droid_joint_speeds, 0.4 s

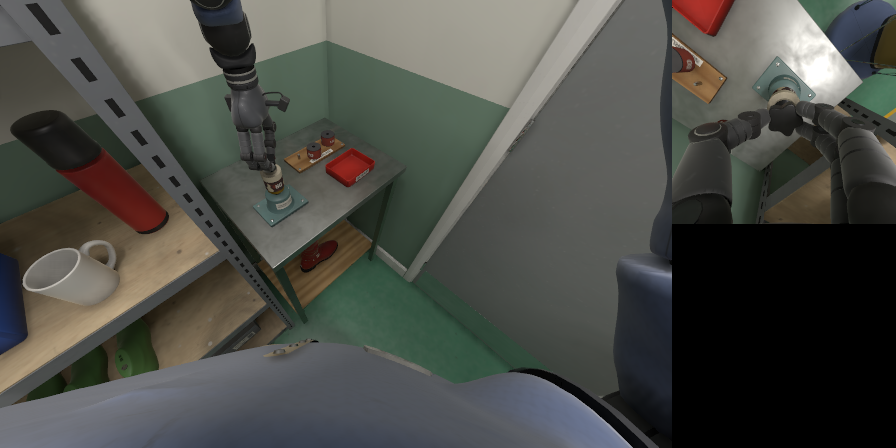R joints 132 -6 -114 104 -52 34 23, 583 251 1018, 0 -1 -100, -100 0 0, 32, tips 0 -29 176, 15 24 177, -15 27 178. Torso joints 592. Base. Camera 128 7 1397, 57 8 -82, 13 -99 0

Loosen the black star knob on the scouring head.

[0.21, -0.09, -0.23, 0.04, 0.41, 0.10, -1.80, 0.89, 0.000, 0.000, 0.000, 0.000, 0.000, 0.000, 0.000, 0.000, 0.000, -0.001, 0.000, 0.000, 0.000]
